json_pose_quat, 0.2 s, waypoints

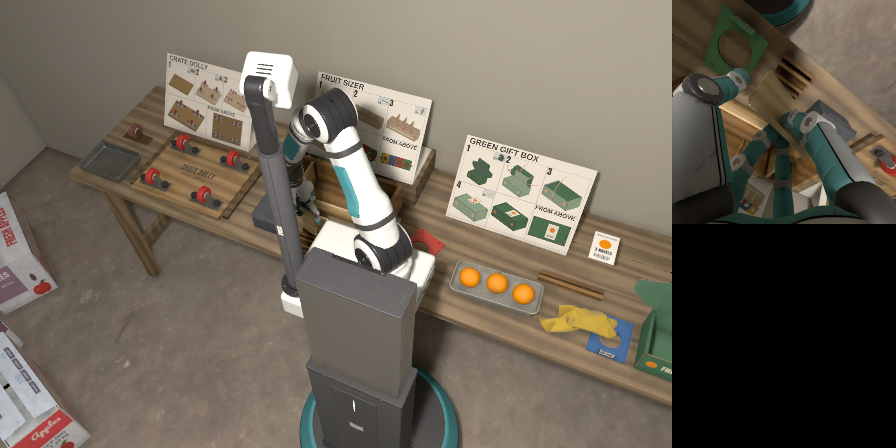R 274 374 205, 9 -3 -100, 33 94 0, 50, tips 0 -70 147, 9 -4 147, 10 11 149, -10 11 149, -10 -4 148. Base. Camera -729 -339 1653, 54 32 -78, 44 -90 -7
{"arm": {"position": [0.274, 0.374, 0.205], "rotation": [0.046, 0.166, 0.985, -0.005], "gripper": 0.050, "thumb": [0.000, -0.070, 0.147], "index": [0.009, -0.004, 0.147], "middle": [0.010, 0.011, 0.149], "ring": [-0.010, 0.011, 0.149], "little": [-0.010, -0.004, 0.148]}, "base": [0.000, 0.000, 0.000]}

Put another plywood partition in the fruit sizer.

{"arm": {"position": [0.296, 0.377, 0.242], "rotation": [0.037, 0.305, 0.952, -0.013], "gripper": 0.035, "index": [-0.006, 0.000, 0.138], "middle": [0.003, 0.006, 0.145], "ring": [-0.003, 0.005, 0.145], "little": [0.000, -0.001, 0.142]}}
